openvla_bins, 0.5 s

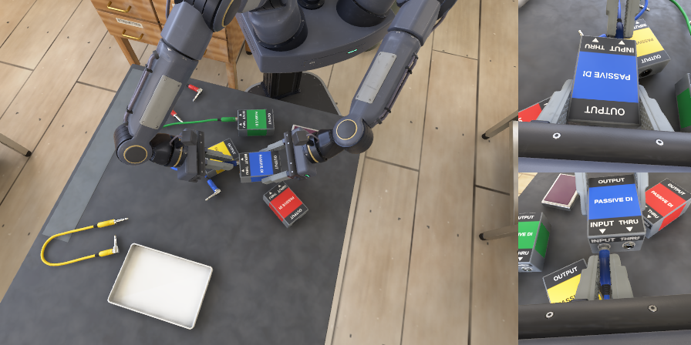R -80 -25 736, 78 15 61, 10 93 -35, 11. L 18 -16 740, -80 28 53, -9 -93 35, 65. Camera 766, 1 -35 -93

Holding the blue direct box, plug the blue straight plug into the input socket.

128 128 127 128 128 128 151 128 128 128 128 128 128 127
